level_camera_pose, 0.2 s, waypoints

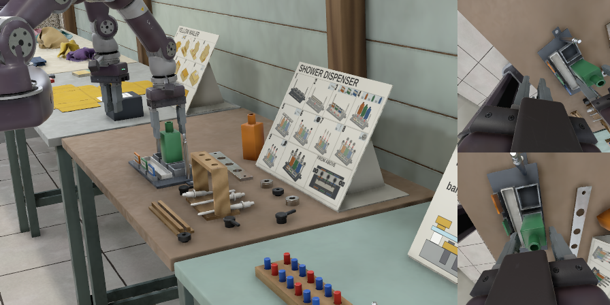R -198 506 1987, 0 100 0, 92 0 39, 62. L -351 444 2050, 0 100 0, 89 0 -45, 20. Base. Camera 615, -2 28 96, 100 7 0
R451627747500600500592500539062 L412611762500600500589500455020 B500500500

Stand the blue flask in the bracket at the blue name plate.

R451619745501600500593499537062
